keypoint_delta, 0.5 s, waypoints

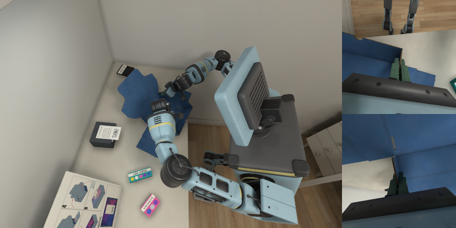R 35 801 679, -54 81 24, -39 1 -92, 3. L 99 800 401, 41 90 -17, -38 0 -92, 3. Base. Camera 863, 9 83 54, 99 -11 0

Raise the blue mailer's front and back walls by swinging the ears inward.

R536520482492491506489491498 L465520516493503500496503508 B500500500
